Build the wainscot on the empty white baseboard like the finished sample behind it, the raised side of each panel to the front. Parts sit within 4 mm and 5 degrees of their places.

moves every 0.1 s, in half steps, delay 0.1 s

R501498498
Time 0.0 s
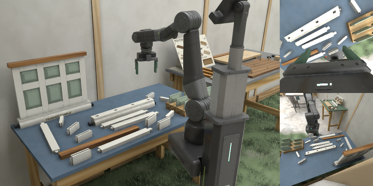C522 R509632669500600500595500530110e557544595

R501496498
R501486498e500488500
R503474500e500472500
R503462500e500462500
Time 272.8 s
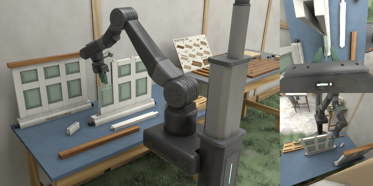C522 R444642654519597517564500423028e481539582

R433512447500486500500
R426526441500482500500
R425534439500480500500
R426540441500480500500
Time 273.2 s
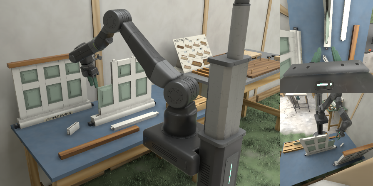C522 R429645643517597519573500431035e474540576

R428546443500478500500
R433554447500478500500
R436560449500478500500
R443568454501478502500
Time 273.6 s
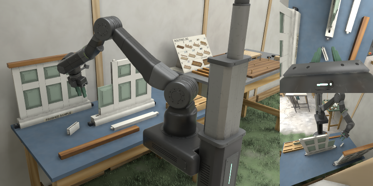C522 R413657630515597521583500444035e464547569

R449578460501480502500
R460584469498482501500
R470586477498484501500
R482578483501486502500
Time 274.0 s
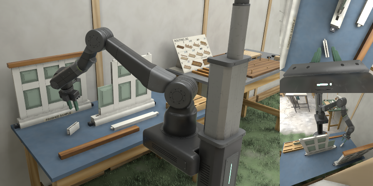C522 R402675623512597523590500457035e455559566

R492564491501490502500
R498546497500494500500
R502530499
R502516499
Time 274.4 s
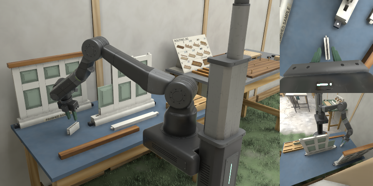C522 R400688621510596524593500463035e450570566

hold
hold
hold
hold
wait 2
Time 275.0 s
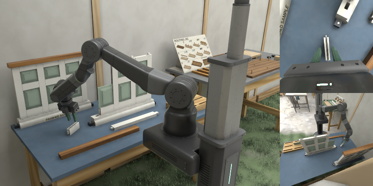C522 R400689621510596524593500463035e449571566

hold
R503508501
R503520501
R503532498
R503540498
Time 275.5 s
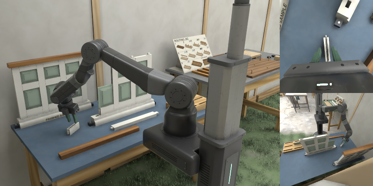C522 R400693621510596524593500463035e449573566

R503542498
R503536498
R502526499
R502518499
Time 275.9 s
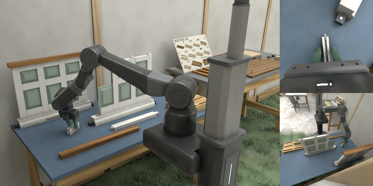C522 R400701620510596524593500463035e447579567

hold
hold
R502496499498500501465
hold
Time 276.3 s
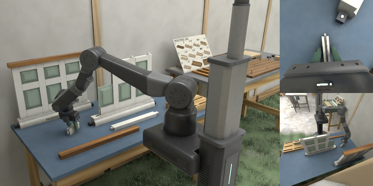C522 R400703620510597524593500463035e447581567

R503498501
hold
hold
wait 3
R503484501
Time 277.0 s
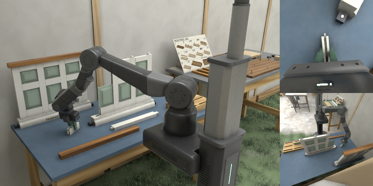C522 R400703620510597524593500463020e447581567

R506466501
R514442503501504502500
R526428507500510500500
R538414510500514500500
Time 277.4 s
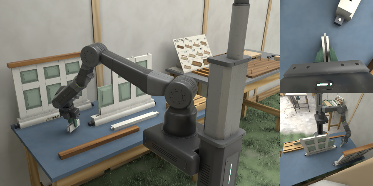C522 R401697621509597524593500462020e448575567

R549406513500518500500
R556402515500520500500
R560404517500524500500
R563406518500526500500
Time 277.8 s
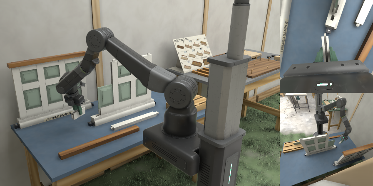C522 R411677623512597522587501451020e457557568

R564408517499524498500
R566408519501524497500
R566410519502524499500
R566410519500522500500
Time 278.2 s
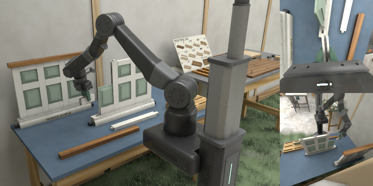C522 R425656627516597520576500435020e468541568

R566410519500520500500
R565410521500518500500
R563410522499514498500
R561410526499508498500
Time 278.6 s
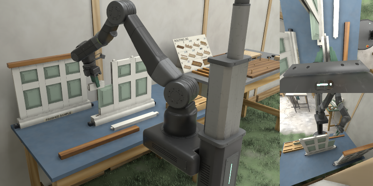C522 R439637632519597517565501424020e481529567

R559410530
R552412535
R545416537
R530434540
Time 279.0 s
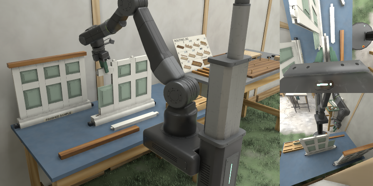C522 R451617639520597516562500422020e493520566

R512452540
R498474533
R493488522
R497496509
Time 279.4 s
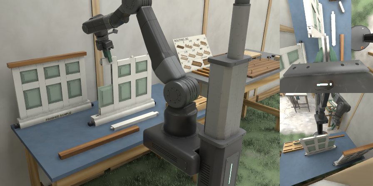C522 R454606647520597516562500422020e496520569

hold
R502498499
hold
hold
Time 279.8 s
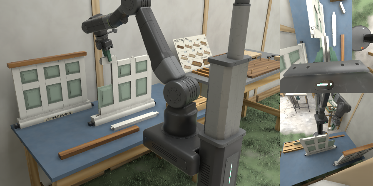C522 R454606649520597516562500422020e495520569

hold
R501498497
R501500497
R501500497
hold
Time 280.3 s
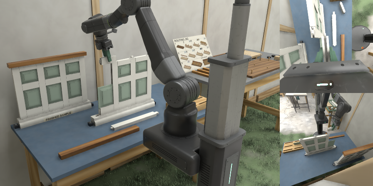C522 R454606648520597516562500422020e495521569

hold
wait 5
R494498509
R486498519
R479502526
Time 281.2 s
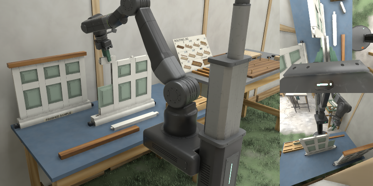C522 R452606650520597516562500422020e495521570

R476504528
R479506526
R485506520
R491504511
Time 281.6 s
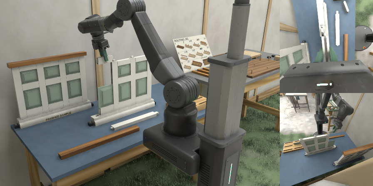C522 R447608656520597516562500422020e490527575

R496502505
R501504502
R502508499
R502510499
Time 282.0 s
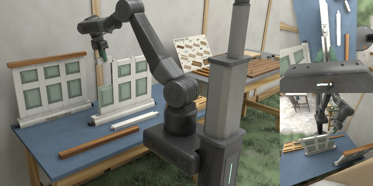C522 R446609657520597516562500422020e489529577

R502512499
R502514499
R502518499
R502532499
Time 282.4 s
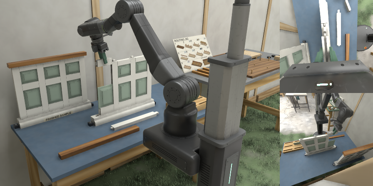C522 R446612657520597516562500422020e488529577

R502548499
R502566499
R502578499
R502582499
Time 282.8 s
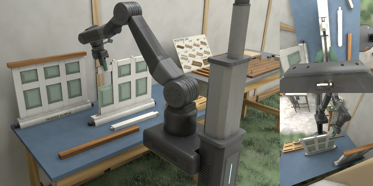C522 R446625657520597516562500422020e486532579

R503578498
R503564498
R504548499
R503532501
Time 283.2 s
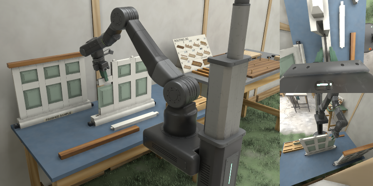C522 R446641657520597516562500422020e482538583

R502520499
R502512499
R502510499
R502512499
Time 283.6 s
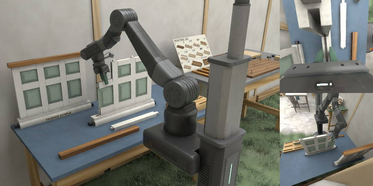C522 R446645658519597516562500422020e481540584

R503510498
R503510498
hold
hold
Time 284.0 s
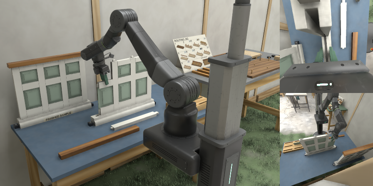C522 R447645658519597516562501422020e481541584

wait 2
R502510496502500499516
hold
R502510496499500498500
hold
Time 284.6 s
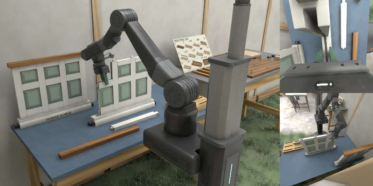C522 R447645658519597517562501422020e481541584

hold
hold
R503486498
R502472499
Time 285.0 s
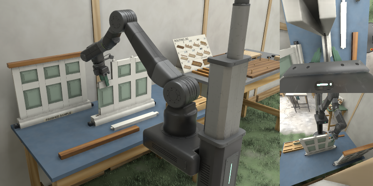C522 R447647658520597516562500422036e480541584

R502452499500496500500
R502434499500490500500
R504424495499476503520
R507430488498458504500
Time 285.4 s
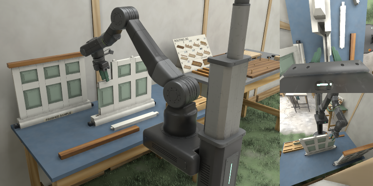C522 R447637658519597517565500424036e483537582

R513452477497448502500
R519482468497446502500
R520510462497444502500
R522528461494440502500
